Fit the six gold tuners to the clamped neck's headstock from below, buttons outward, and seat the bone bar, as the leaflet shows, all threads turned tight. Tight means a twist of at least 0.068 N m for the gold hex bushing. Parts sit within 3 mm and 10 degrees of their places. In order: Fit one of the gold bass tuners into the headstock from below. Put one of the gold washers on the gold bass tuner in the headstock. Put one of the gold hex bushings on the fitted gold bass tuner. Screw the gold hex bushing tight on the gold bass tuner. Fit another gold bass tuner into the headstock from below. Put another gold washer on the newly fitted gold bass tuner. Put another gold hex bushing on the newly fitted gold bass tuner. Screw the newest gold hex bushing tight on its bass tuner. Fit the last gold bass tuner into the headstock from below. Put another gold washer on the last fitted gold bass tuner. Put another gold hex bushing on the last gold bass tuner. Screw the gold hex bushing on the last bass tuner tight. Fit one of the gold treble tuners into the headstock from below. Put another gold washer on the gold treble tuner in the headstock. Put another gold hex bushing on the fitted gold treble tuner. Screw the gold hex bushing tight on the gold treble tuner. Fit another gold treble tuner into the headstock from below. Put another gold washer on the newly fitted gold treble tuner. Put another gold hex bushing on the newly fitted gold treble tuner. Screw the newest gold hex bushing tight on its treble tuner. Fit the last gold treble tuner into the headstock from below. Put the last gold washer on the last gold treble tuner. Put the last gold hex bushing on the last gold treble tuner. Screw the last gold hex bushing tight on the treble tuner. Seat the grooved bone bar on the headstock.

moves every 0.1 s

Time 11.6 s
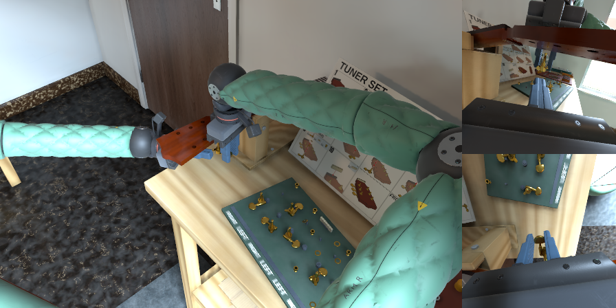C546 R497693437501600500439500421021e573606341 L486698443590483460459500409000e319678431

Re495504507 L511498494
L507498496
hold
hold
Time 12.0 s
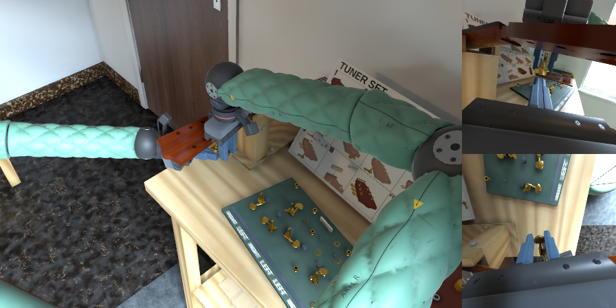C546 R496693438501600500439500421021e572606342 L489697442590483460460500409000e321679432

hold
R500501499
hold
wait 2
R501499498500500501500 L501500498
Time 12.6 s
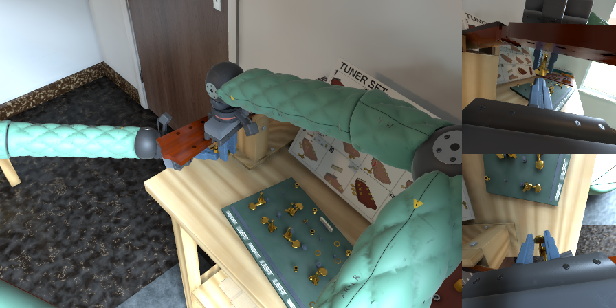C546 R496693438501600500439500421021e572606342 L489697442590483460460500409000e321679432

R501499497 L501499497
R501498497 L501497497500499500500
R501496498500499500500 L500494498
R500492499 L500490498
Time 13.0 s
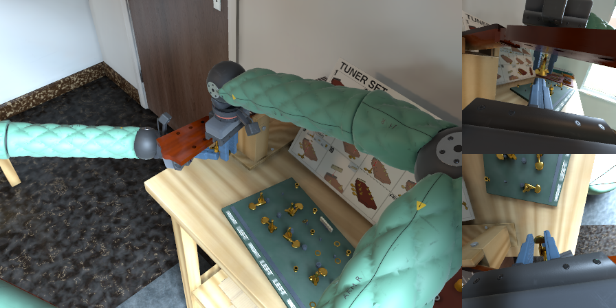C546 R496692437500600500439500420021e573606342 L490696441590483461460500408000e321679432

R500490499 L500488498
R500490499 L501488499e502492502
R500488499 L500485499
R499486498 L499481499
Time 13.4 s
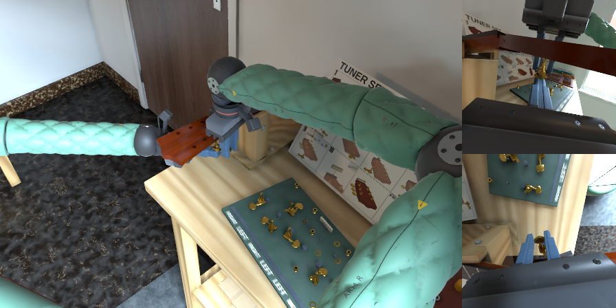C546 R497690437500600499440499420022e573605341 L490694441591485461460499408000e320676432

R498487498 L498478498
R498490498 L497478499
hold
hold
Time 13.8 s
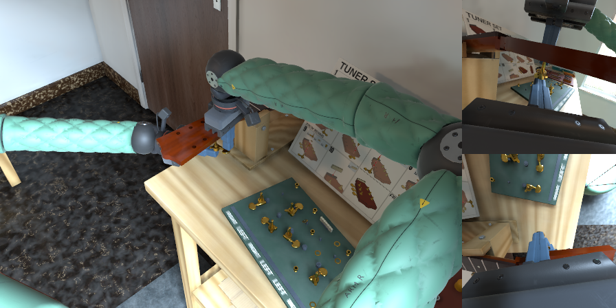C546 R496686438500600500440500420000e573603340 L489694442591488461461499408000e319674431

L502478497499501494500
R500499497 L500499497500500500500
hold
hold
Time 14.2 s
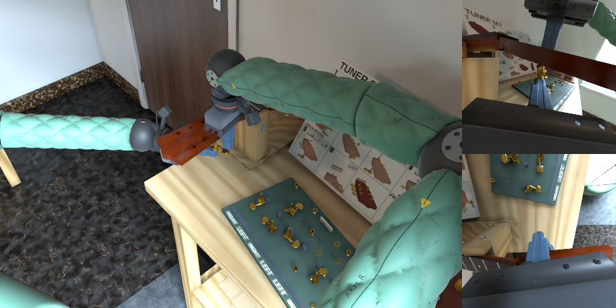C546 R496685437500600500440500420000e573603340 L489695441592492461461499408000e319671431

hold
hold
hold
hold
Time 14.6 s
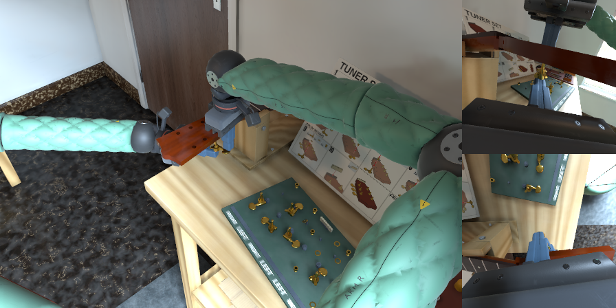C546 R496686437500600500440500420000e573603340 L489695441592490461461499408000e319673432

R500500499499500500531
R500500499497501500500
R499501500494502499500
R499501500492503498500
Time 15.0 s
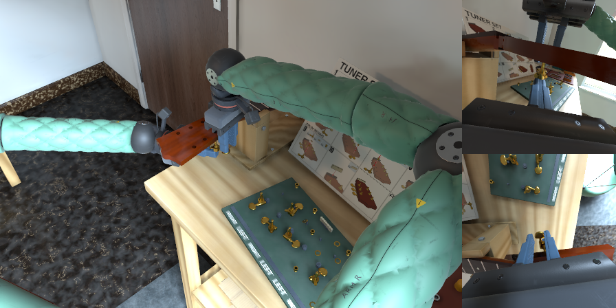C546 R496686438500600495439496421031e571604342 L489695441591489461461499408000e319674432

R498502499492503498500
R498501499492502499500
R499500499493502499500
R500500499495501499500
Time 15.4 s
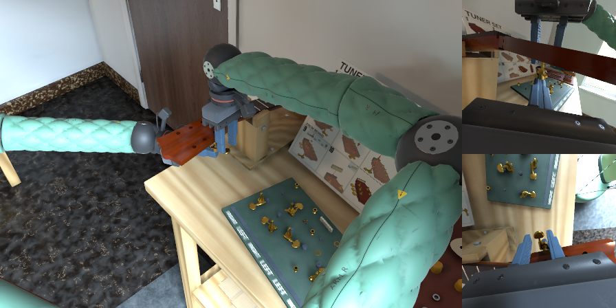C546 R495687438502599485436489424031e567605347 L489695441591489461461499408000e319674432

hold
hold
R500499498
hold
hold
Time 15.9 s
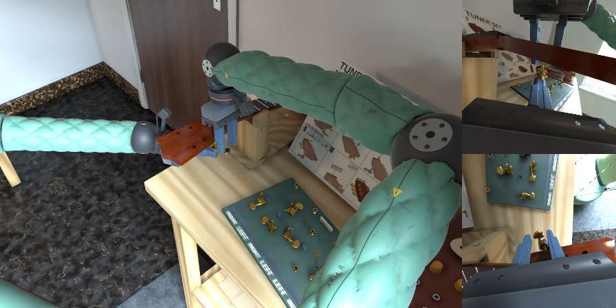C546 R495687438503598482436488425031e566605347 L489695441591489461461499408000e319674432

hold
R500501498502500499500
R500502498503500499500
R501504498504499498500
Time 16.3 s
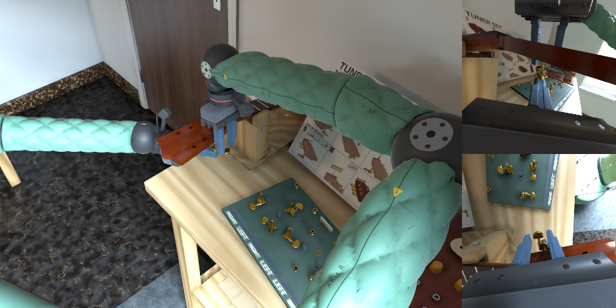C546 R495687438503599484436490424031e566605347 L489695441591489461461499408000e319674432

R501506498505499498500
R500507497
R501508497
R501507498
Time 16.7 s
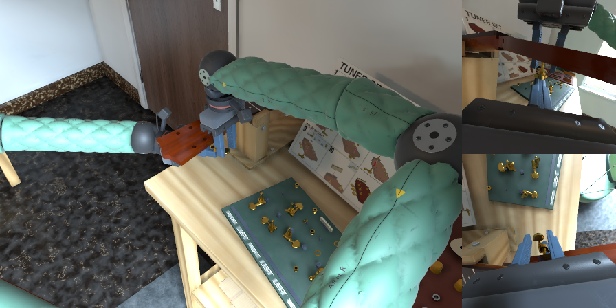C546 R495690437505599488436494423031e567605346 L489695441591489461461499408000e319674432

R501505498
hold
hold
hold
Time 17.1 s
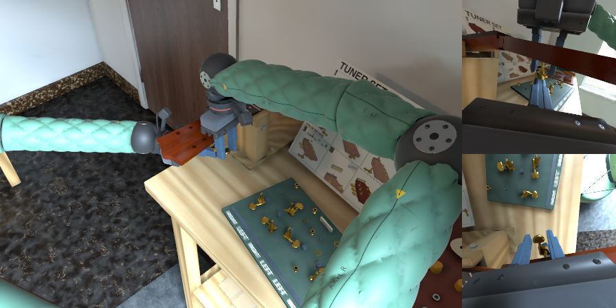C546 R495691437505599488436494423031e567605346 L489695441591489461461499408000e319674432

hold
hold
R500499498
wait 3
R500500499500500500469
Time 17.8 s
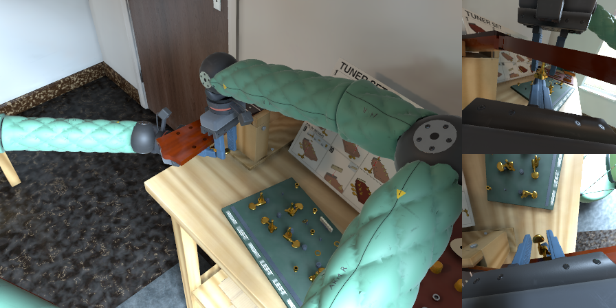C546 R495691437505599488436494423031e567605346 L489695441591489461461499408000e319674432

hold
hold
hold
hold
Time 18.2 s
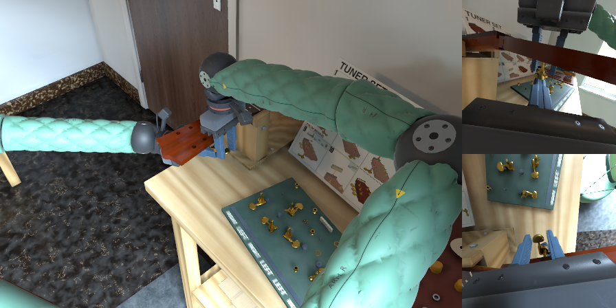C546 R495691437505599488436494423028e567605346 L489695441591489461461499408000e319674432

hold
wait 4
L501500499
L500502499
R500501498 L500505499
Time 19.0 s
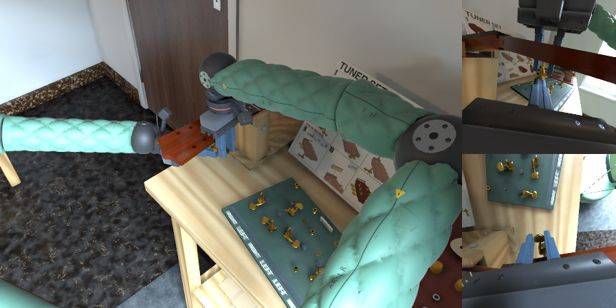C546 R495691437506599488436494423021e567605346 L489695441591488461461499408000e320674432

R500502499501500500500 L500507500500500499500
R501503501503500501500 L500507502499500497500
R501503502505500502500 L500505504499501496500
R501502503506500503500 L500503504499501496500
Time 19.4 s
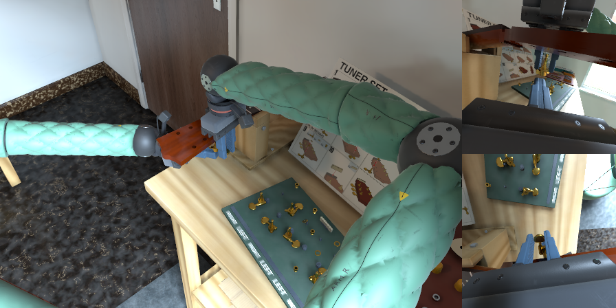C546 R495692438504600492436497423021e568606346 L489697443591484460460500408000e320678432

R500501503507499504500 L500500502500501497500
R500501502506500503500e506504497 L500500501500500498500
R501501501505500502500
R500501500
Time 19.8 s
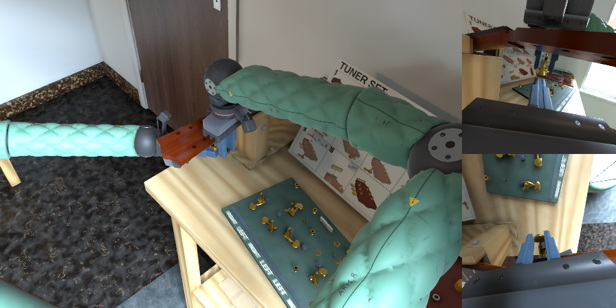C546 R495692439500600500437500423021e571606343 L489697444590482460460500408000e321679432

hold
hold
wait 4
R501500498 L501500498
L501499497
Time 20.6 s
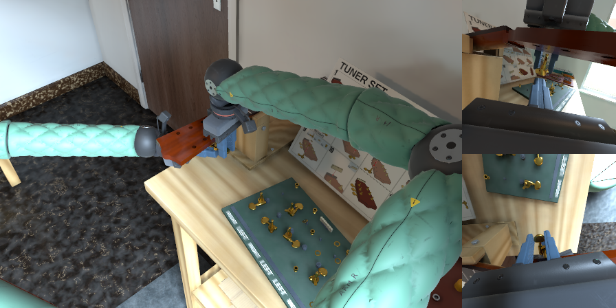C546 R495692439500600500437500423021e572606343 L489697444590482460460500408000e321680432

R501498498 L501497497
R501496499 L500494498e505494503
R501493499 L500490499e504491503
R500490499 L500487499e503494502
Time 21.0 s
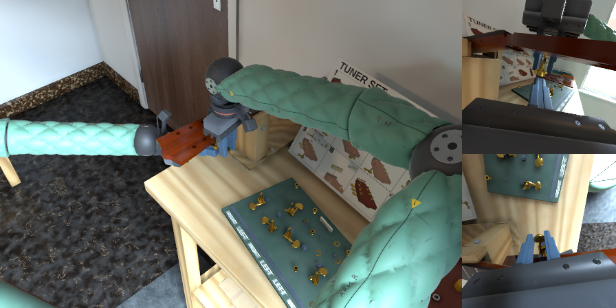C546 R496691439500600500437500423021e572606343 L489696443590482460460500408000e321677432

R500489498 L500487499
R500490498 L500488499
R501492498 L501489499
R501493499 L501491499
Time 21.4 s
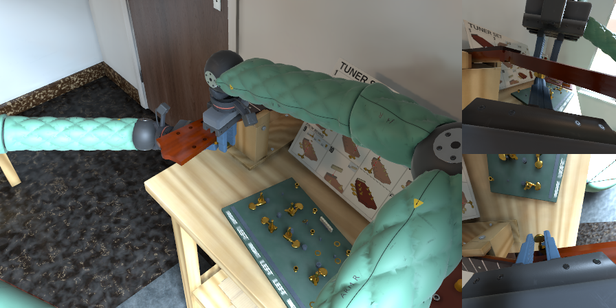C546 R496687439500600500437500423021e572604342 L489690443590482460460500408000e320676432

hold
R500499499 L500497498
hold
hold
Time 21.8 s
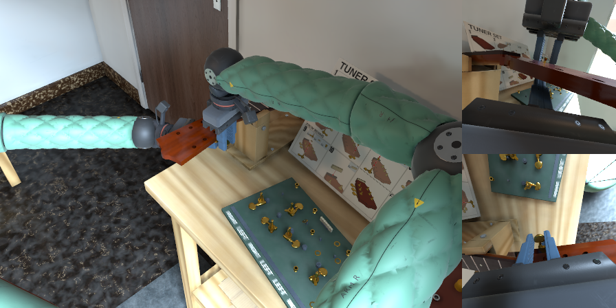C546 R495686439500600500437500423021e572604342 L489689443590482460460500408000e320675432

R501499498 L500498499
R501499498 L501497499
R501498498 L501495499
R501498499 L501494498
